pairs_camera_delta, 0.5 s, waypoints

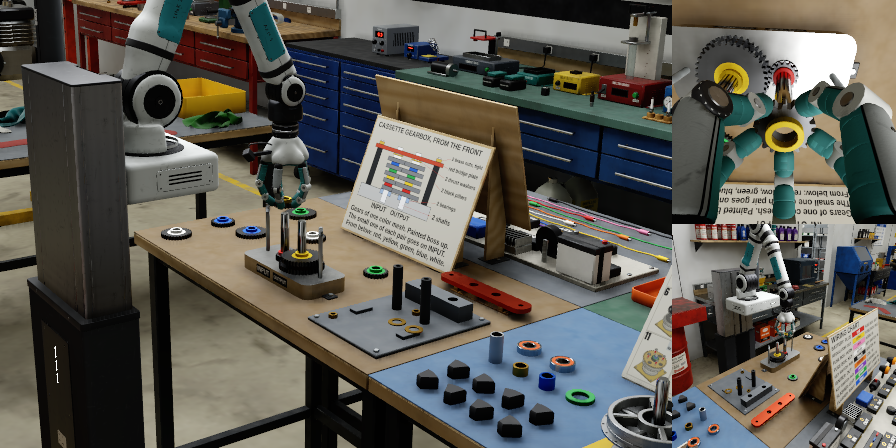R -115 -54 2284, -2 95 30, 27 -29 92, 40, tips 0 -28 146, 27 -9 146, 17 23 146, -16 22 146, -26 -8 146. Base. Camera 817, 2 -95 -31

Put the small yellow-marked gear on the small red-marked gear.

position x=+0 y=+43 z=+13 rotation rx=-0.2 ry=-0.4 rz=-0.3 grip=-14 thumb thumb_x=+0 thumb_y=+25 thumb_z=-15 index index_x=-34 index_y=+12 index_z=-22 middle middle_x=-21 middle_y=-29 middle_z=-22 ring ring_x=+21 ring_y=-29 ring_z=-22 little little_x=+33 little_y=+11 little_z=-22 | base forward=+0 left=+0 turn_left=+0.0
